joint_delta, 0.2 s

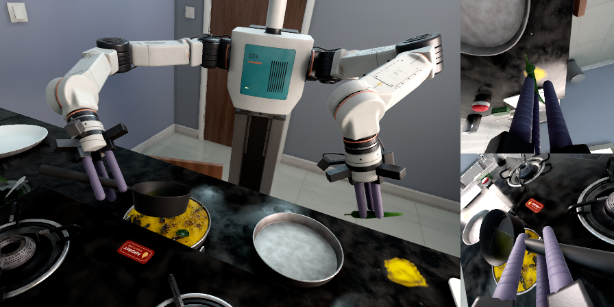R joints 89 53 89 73 111 50 101, 836 -269 141, 54 60 -58, 84 -46 31, 33. L joints 113 30 61 77 -52 -110 -30, 725 280 126, 7 40 -91, -96 28 5, 20. Torso joints 704. Camera 1270 8 518, -87 -9 -49, -15 98 10

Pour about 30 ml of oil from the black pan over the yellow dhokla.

R491508508513507480496467 L500500500501500500500497
